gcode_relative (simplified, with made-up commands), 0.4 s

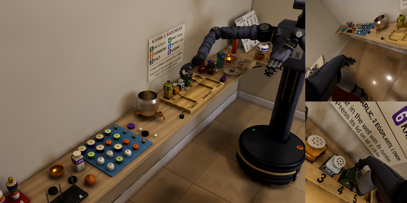R 455 -590 86, -19 -1 -98, -1 -100 1, 44, tips 16 17 124, 24 76 125, 7 76 125, -10 43 56, -22 42 51. L 546 15 367, 0 0 -100, -93 37 0, 96, tips 15 12 123, 21 -106 124, 4 -106 125, -13 -107 122, -28 -104 102. Base. Camera 2274 449 1192, -68 -50 -53, -60 80 1

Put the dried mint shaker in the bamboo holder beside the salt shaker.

T1 G91 G1 X0.2 Y-0.6 Z-9.4 A0.0 B0.0 C0.0 S29.5
